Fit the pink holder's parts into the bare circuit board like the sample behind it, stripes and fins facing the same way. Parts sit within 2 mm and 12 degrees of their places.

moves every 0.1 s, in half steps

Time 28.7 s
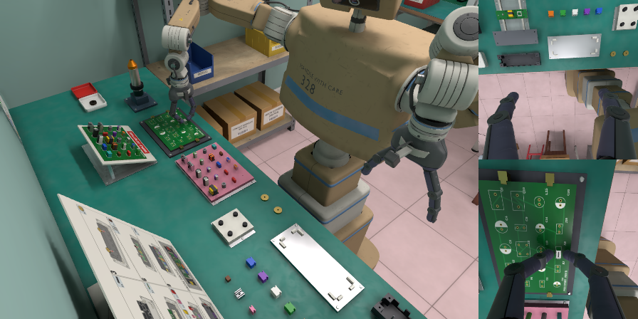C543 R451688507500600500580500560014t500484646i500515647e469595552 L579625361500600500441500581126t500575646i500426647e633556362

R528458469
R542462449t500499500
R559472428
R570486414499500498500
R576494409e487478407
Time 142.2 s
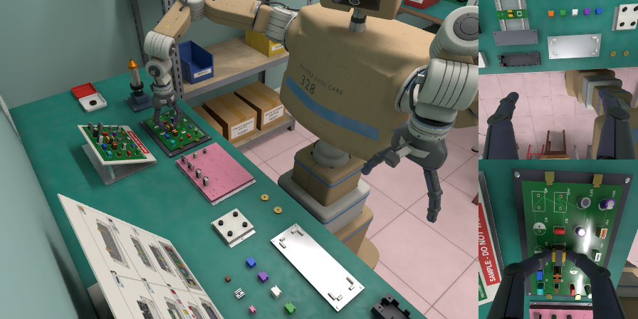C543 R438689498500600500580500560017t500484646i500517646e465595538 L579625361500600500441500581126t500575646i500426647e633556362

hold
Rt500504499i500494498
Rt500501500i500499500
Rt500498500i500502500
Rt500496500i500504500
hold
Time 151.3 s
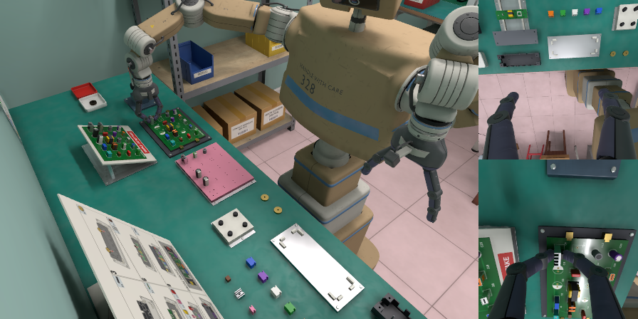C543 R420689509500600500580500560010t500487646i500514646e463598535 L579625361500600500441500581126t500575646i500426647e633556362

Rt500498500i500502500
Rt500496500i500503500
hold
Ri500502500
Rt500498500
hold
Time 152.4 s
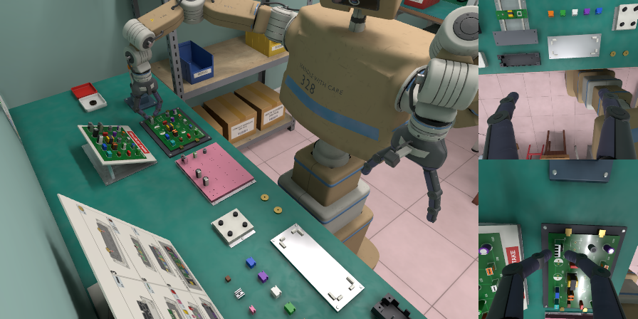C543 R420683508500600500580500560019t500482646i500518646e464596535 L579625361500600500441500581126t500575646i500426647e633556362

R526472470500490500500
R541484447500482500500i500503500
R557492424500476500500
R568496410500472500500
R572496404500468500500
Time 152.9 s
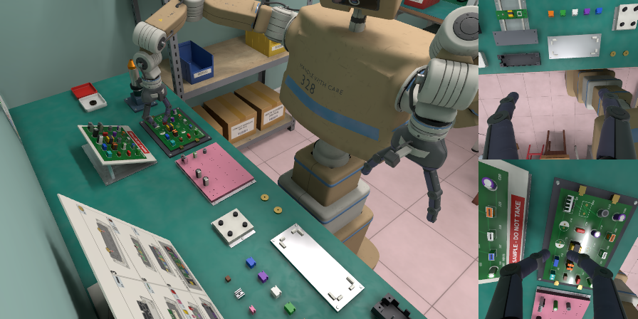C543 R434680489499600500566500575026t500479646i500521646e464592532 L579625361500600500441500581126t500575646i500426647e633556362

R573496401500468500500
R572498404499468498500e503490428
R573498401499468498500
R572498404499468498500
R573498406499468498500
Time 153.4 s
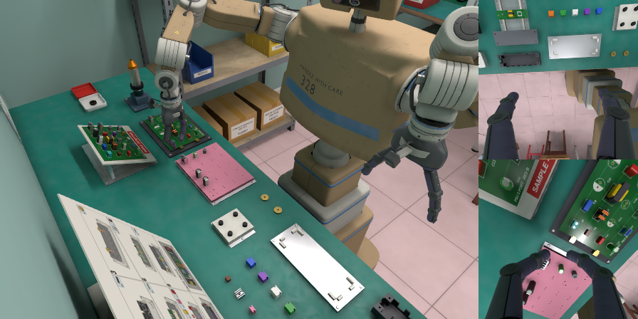C543 R453680462500600500540500592026t500479646i500521646e465590513 L579625361500600500441500581126t500575646i500426647e633556362

R574498403500468500500
R569498408500470500500
R561502418499474498500
R550508432497478499500
R533518458498484501500
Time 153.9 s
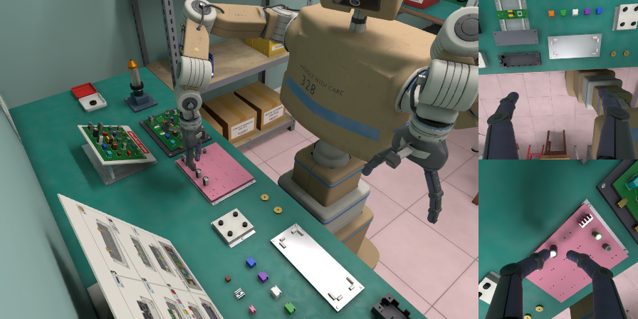C543 R468681441500600501518499598026t500479646i500521646e473591491 L579625361500600500441500581126t500575646i500426647e633556363

R517526481498492501500
R506530495
R501528502
R499520503
R501510502
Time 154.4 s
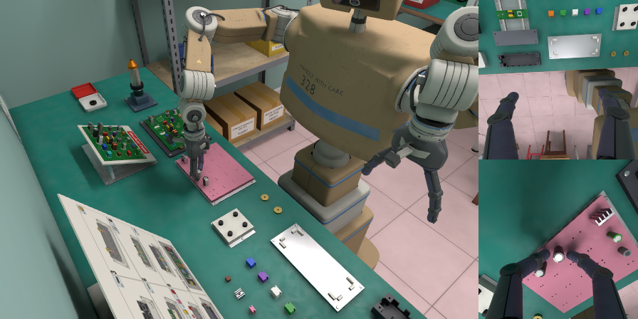C543 R470689438500600500514500599026t500479646i500521646e474596487 L579625361500600500441500581126t500575646i500426647e633556362

hold
hold
R500498504
hold
hold
R499498503
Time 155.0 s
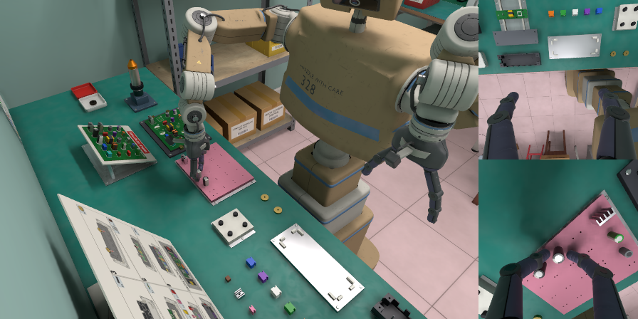C543 R470689438499600500515500599026t500479646i500521646e473597487 L579625361500600500441500581126t500575646i500426647e633556362

R497498504t500505500i500495500
hold
Rt500505500
Rt500505500i500495500
Rt500505500i500495500
Rt500501499i500497499
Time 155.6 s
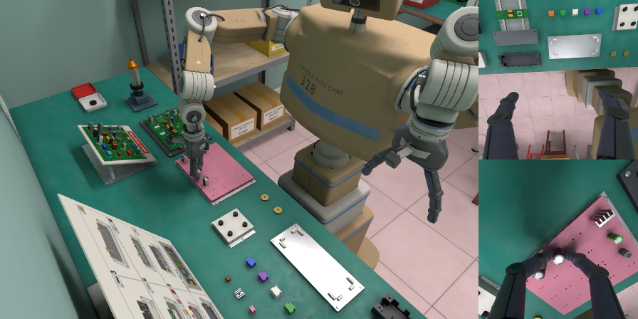C543 R470689438499600500515500599014t500485647i500516647e473597488 L579625361500600500441500581126t500575646i500426647e633556362

Rt500504498i500492497
Rt500507496i500487494
R502492504t500508497
R502482504t500509497i500488495
R499470507500504500500
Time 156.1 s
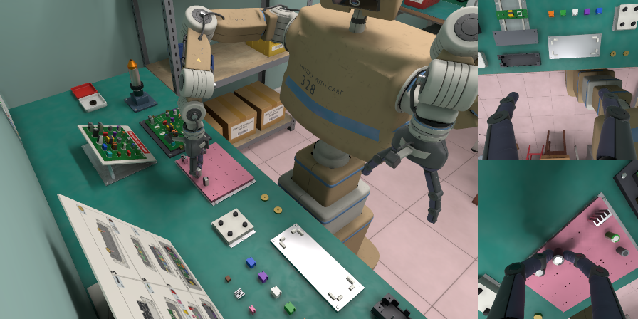C543 R470687439499600500515500599013t500485646i500515646e473596488 L579625361500600500441500581126t500575646i500426647e633556362

R494458512499514498500
R485454525499534498500
R471462547500562500500e486474540
R460476561500584500500e482478551
R452488571500600500500e477494559
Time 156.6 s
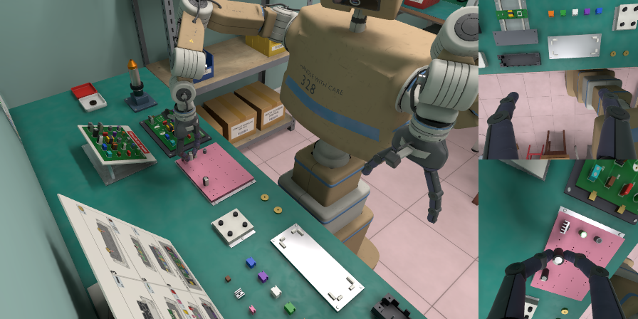C543 R462679449500600499562501578013t500485646i500515646e470589498 L579625361500600500441500581126t500575646i500426647e633556362

R448496578502608499500e478502561
R447498580502612499500e481504562
R447498580500612500500e483506563
R447498580500614500500e489500561
R448498578500612500500e493502554
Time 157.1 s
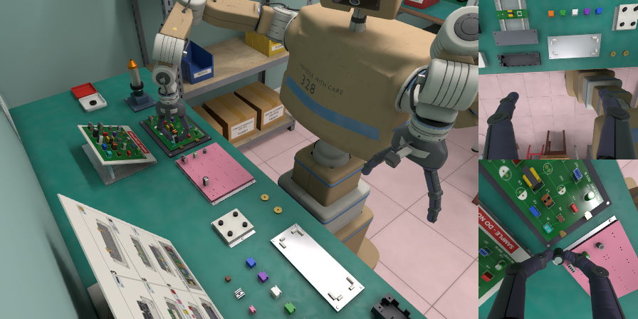C543 R449679468500600500600500495013t500485646i500515646e465590516 L579625361500600500441500581126t500575646i500426647e633556362

R450498577500610500500
R448498578500612500500e496508548
R448498578502610499500e499504540
R449496575503610501500e499510536
R449498575501610502500e499516536
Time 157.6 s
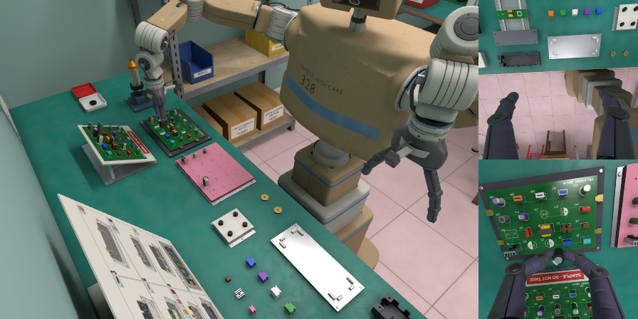C543 R433679490500600500537500407013t500485646i500515646e464592530 L579625361500600500441500581126t500575646i500426647e633556362

R456502567501596502500e499516527
R466510554500576500500
R478520537500552500500
R489526519501528502500
R498526505501510502500
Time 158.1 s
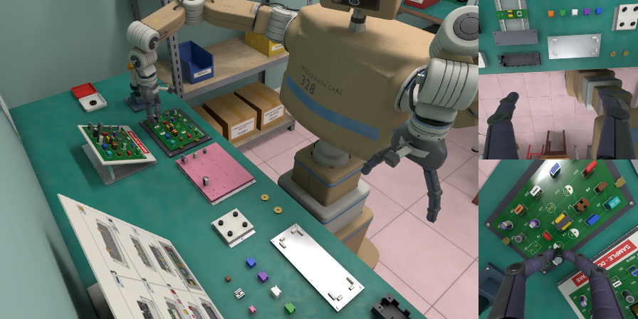C543 R426684501500600500485500401013t500485646i500515646e464597535 L579625361500600500441500581126t500575646i500426647e633556362

R503518501
R503510501
hold
hold
hold
R503500501
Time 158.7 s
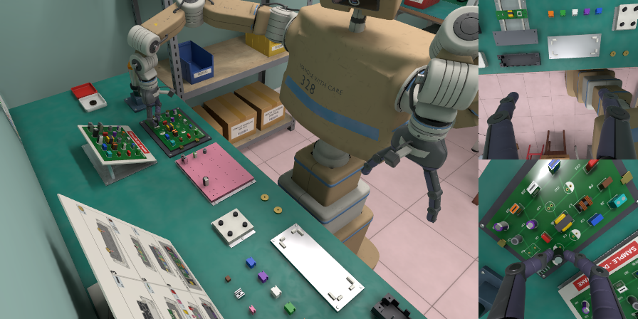C543 R426686501500600500486500401013t500485646i500515646e464598535 L579625361500600500441500581126t500575646i500426647e633556362

R504504500
R504506500
R502506499
R503504501
R503504501
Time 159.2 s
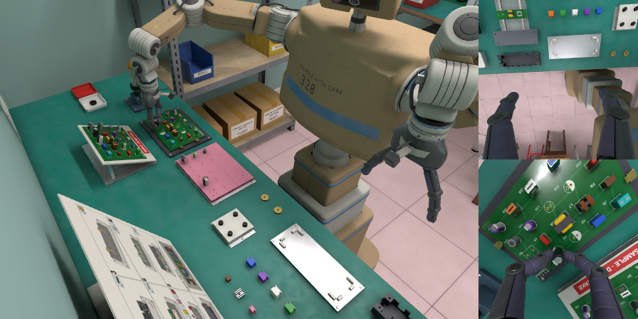C543 R426688501500600500486500401013t500485646i500515646e463600535 L579625361500600500441500581126t500575646i500426647e633556362

hold
R503502501
hold
hold
R503500501
R504496500
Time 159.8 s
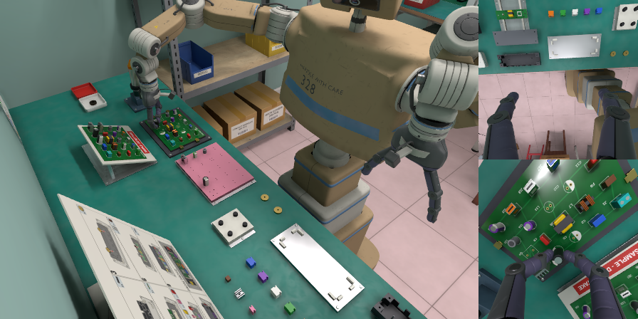C543 R426688501500600500486500401012t500485646i500515646e463600535 L579625361500600500441500581126t500575646i500426647e633556362

R505494502
R504498503
R503500501
R503502501
hold
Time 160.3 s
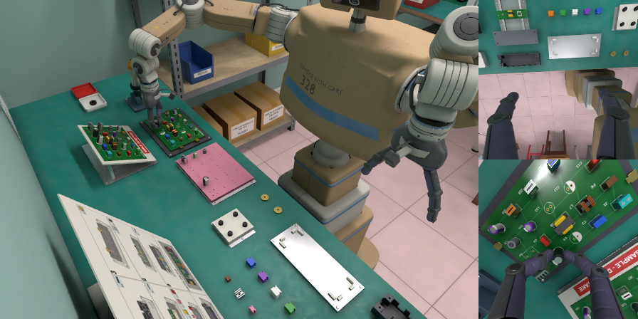C543 R427689501500600500486500401013t500485646i500515646e463600535 L579625361500600500441500581126t500575646i500426647e633556362

hold
hold
R503498501t500505498i500494498
Rt500501500i500499500
Rt500498500i500502500
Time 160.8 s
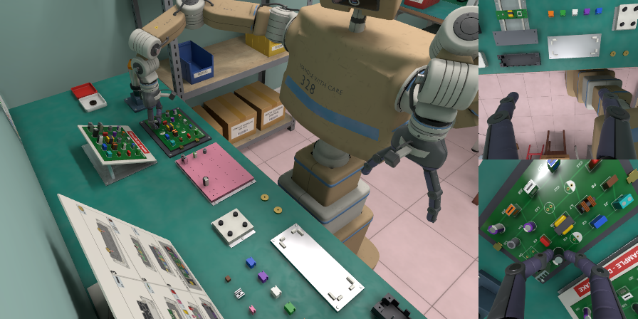C543 R427689501500600500486500401015t500485646i500516646e463600535 L579625361500600500441500581126t500575646i500426647e633556362

Rt500496500i500503500
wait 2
Rt500498500i500501500
Ri500501500
R502492499
R503482501i500501500
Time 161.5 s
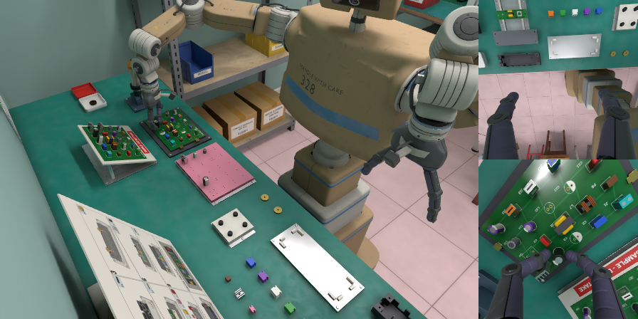C543 R427689501500600500486500401022t500480646i500519646e463600535 L579625361500600500441500581126t500575646i500426647e633556362

R504470500
R509460496500498500500
R524460484500494500500t500502499i500497499e504472494
R545470468500486500500t500505499i500492498e504470489
R568484452502478499500t500501500i500498500e502478486
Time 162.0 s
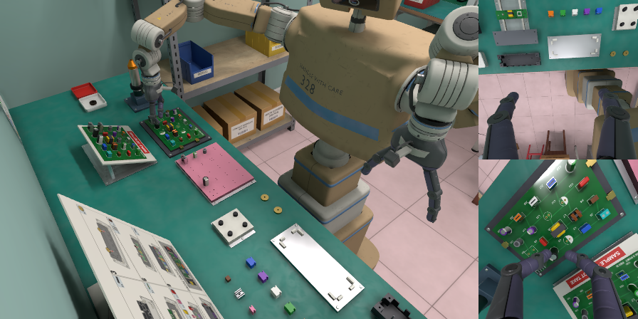C543 R431681497500600500491500400018t500482645i500517646e464594536 L579625361500600500441500581126t500575646i500426647e633556362

R586494439502472499500t500504499i500495499e500488480
R597496430499470498500t500498501i500504502e498492472
R603496427499468498500i500503501e499486456
R601498428499468498500e501480442
R599502429499468498500e503484432
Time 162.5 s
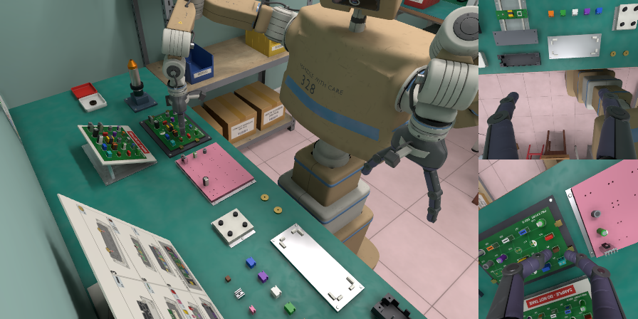C543 R456680479499600501519501402019t500482646i500518646e465590527 L579625361500600500441500581126t500575646i500426647e633556362

R591508435499470498500i500501500
R573520448499476498500
R548528466499486498500
R524530484499492498500
R509526496
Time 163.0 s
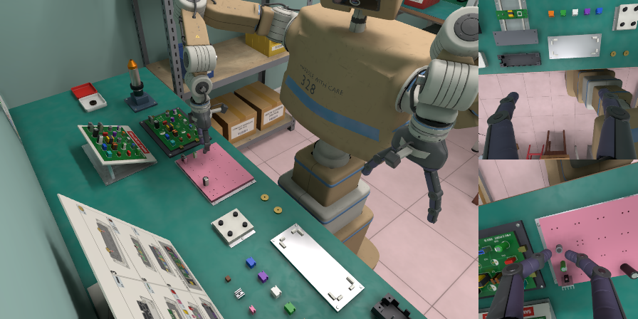C543 R472686467500600501537501407020t500481646i500518647e465592513 L579625361500600500441500581126t500575646i500426647e633556362

R503522501
R502512504
hold
R501498502
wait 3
R501498502
R499498503
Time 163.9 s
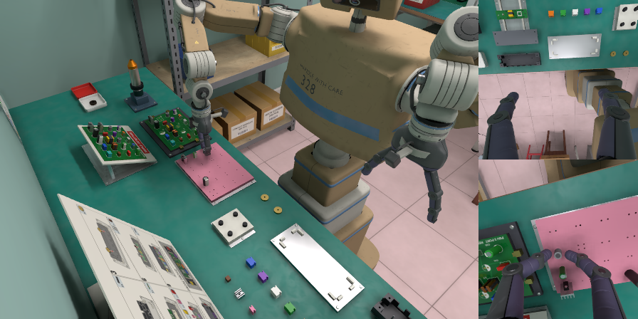C543 R473689466500600501537500407020t500481646i500518647e465594513 L579625361500600500441500581126t500575646i500426647e633556362

hold
hold
hold
Rt500505500i500495500
hold
Rt500505500i500495500
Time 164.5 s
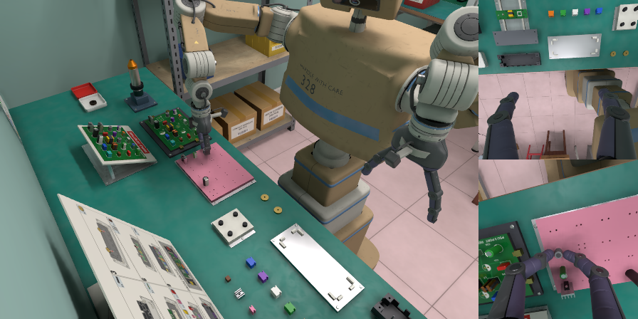C543 R472689467500600501537500407012t500486646i500515647e464594513 L579625361500600500441500581126t500575646i500426647e633556362

Rt500505500i500495500
Rt500505500i500495500
Rt500503498i500496498
Rt500505497i500491496
Rt500508496i500486494
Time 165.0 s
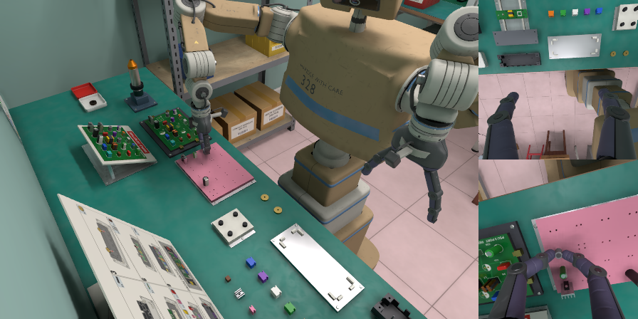C543 R472689467500600501537500407008t500488646i500513647e464594513 L579625361500600500441500581126t500575646i500426647e633556362

R501494502
R502484504t500509497
R499470507
R492458515
R479454530
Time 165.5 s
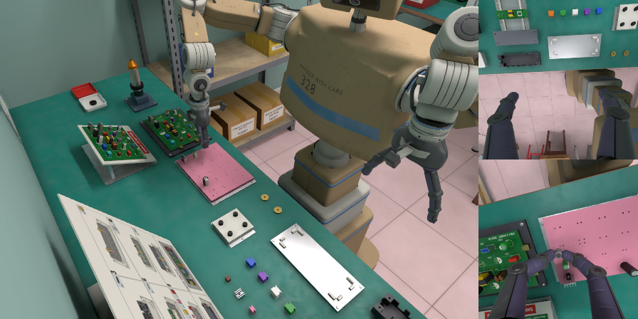C543 R471684468500600500537500407008t500488646i500512646e465591516 L579625361500600500441500581126t500575646i500426647e633556362

R461464554e500480557
R446476572e501486572
R435488588e503500581
R429496593e505508582
R429500593501500502500e509508575
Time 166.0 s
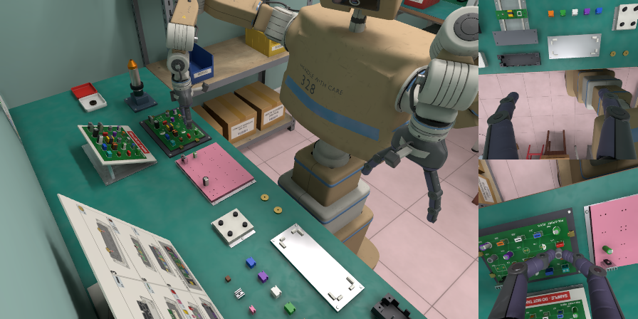C543 R455679490501600500537500407008t500488646i500512646e466589536 L579625361500600500441500581126t500575646i500426647e633556362

R438504584
R454510566501500502500
R469518543
R484526523
R494526507
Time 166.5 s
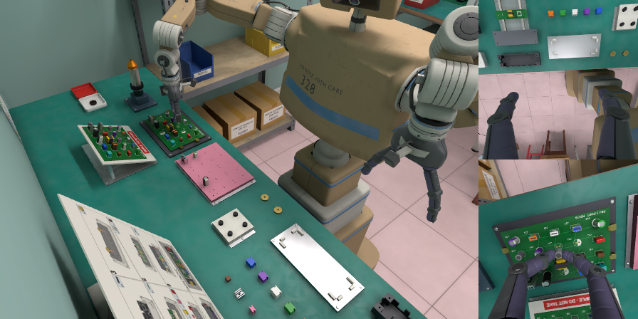C543 R445683502501600500537500407008t500488646i500512646e467593546 L579625361500600500441500581126t500575646i500426647e633556362

R501520502
R503510501
hold
R502498499
hold
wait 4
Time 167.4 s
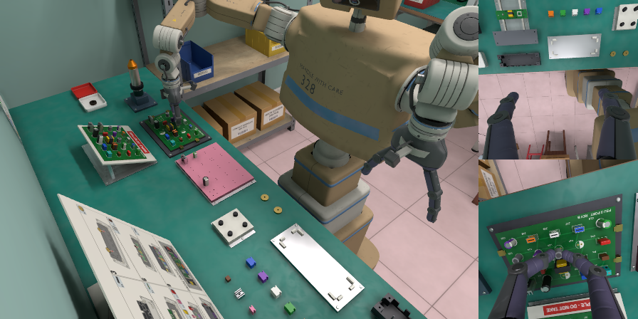C543 R445687503500600500537500407008t500488646i500512646e467594546 L579625361500600500441500581126t500575646i500426647e633556362

R504496498
hold
hold
hold
R501500502
R501504502
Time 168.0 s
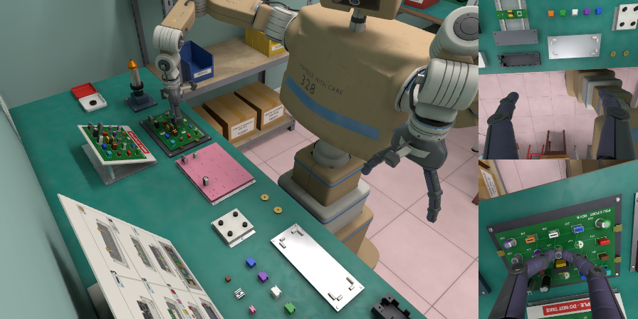C543 R445687502500600500537500407008t500488646i500512646e467594546 L579625361500600500441500581126t500575646i500426647e633556362

R501506502
R503506501
R503506501
R503504501
R503502501
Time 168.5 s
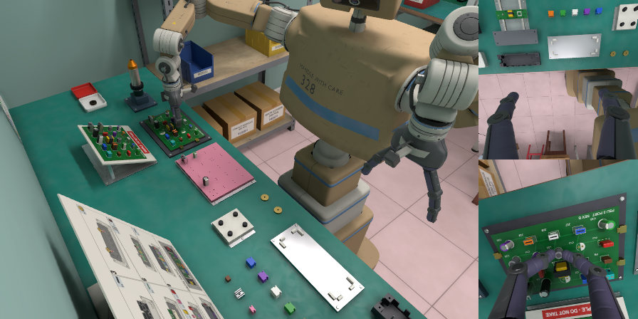C543 R445689502500600500537500407008t500488646i500512646e466595545 L579625361500600500441500581126t500575646i500426647e633556362

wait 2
Rt500507497i500490496
Rt500503499i500496499
Rt500499500i500501500
Rt500497500i500503500
Rt500495500i500505500
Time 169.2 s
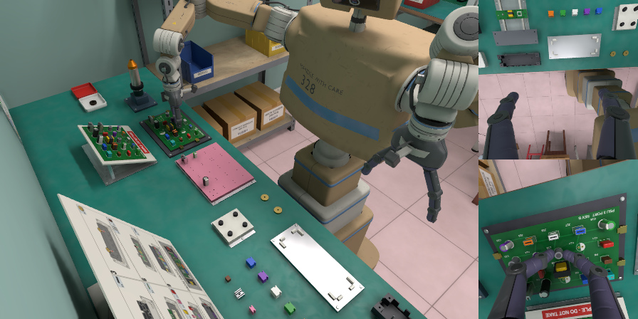C543 R445689502500600500537500407012t500486646i500515647e466595546 L579625361500600500441500581126t500575646i500426647e633556362

hold
Rt500497500i500502500
hold
R500496500
R502488499
R504476498t500496500i500504500
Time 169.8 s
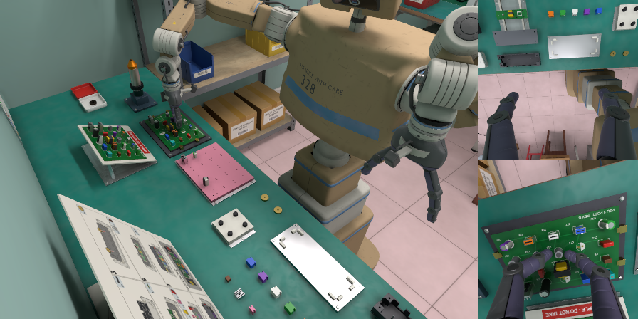C543 R445689502500600500537500407019t500482646i500518647e466595546 L579625361500600500441500581126t500575646i500426647e633556362

R506464484500498500500t500494500i500506500
R511458466500494500500i500506500
R519466438500490500500e493474448
R526478410500486500500e490476423
R531488392500482500500e491484400
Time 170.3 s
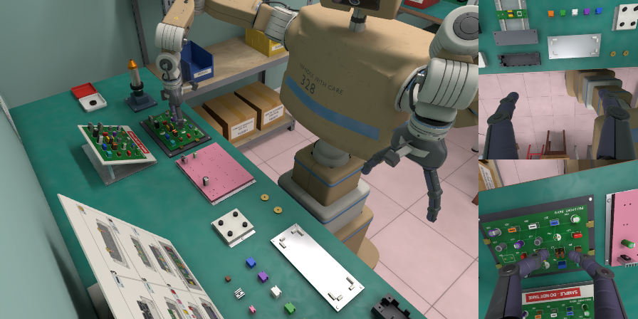C543 R447681492500600500542500409031t500476646i500524647e465589535 L579625361500600500441500581126t500575646i500426647e633556362

R532494390500482500500
R533496387500482500500
R531500392500482500500
R525504413497486499500
R520510435497490499500
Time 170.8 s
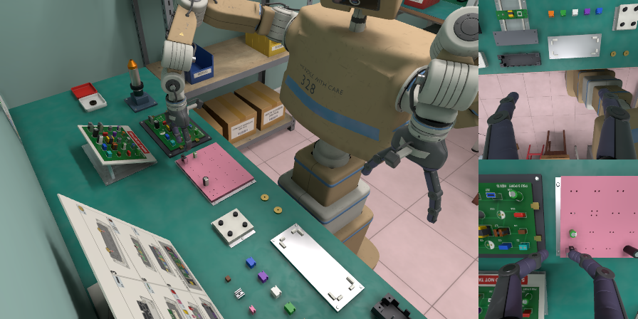C543 R456681460500600501557501418031t500476646i500524647e466589509 L579625361500600500441500581126t500575646i500426647e633556362

R512520464498494501500
R506524484
R501522497498498501500
R501516502
hold
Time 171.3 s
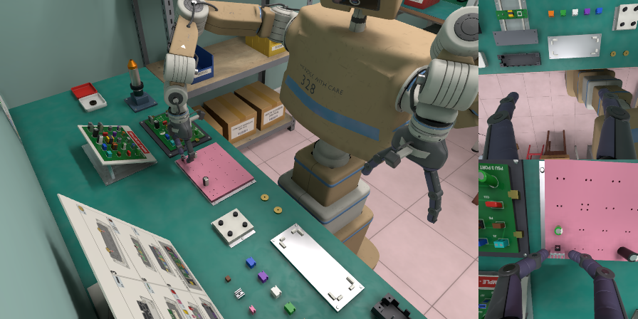C543 R457687455500600500560500420031t500476646i500524647e467593503 L579625361500600500441500581126t500575646i500426647e633556362

hold
R502498504
hold
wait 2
R499498503t500505500i500495500
Rt500506500
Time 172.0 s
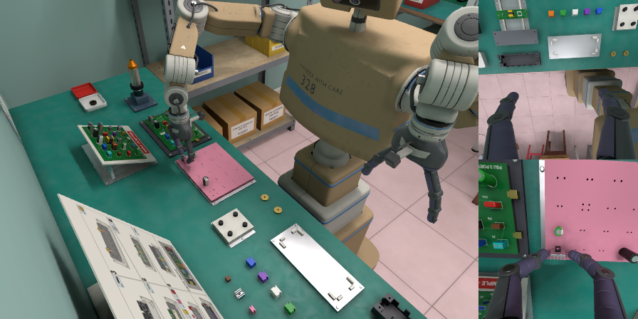C543 R457687455500600500560500420030t500477646i500523647e467594503 L579625361500600500441500581126t500575646i500426647e633556362

Rt500506500i500495500
Rt500506500i500494500
Rt500502499i500498499
Rt500504498i500493497
Rt500507496i500488495
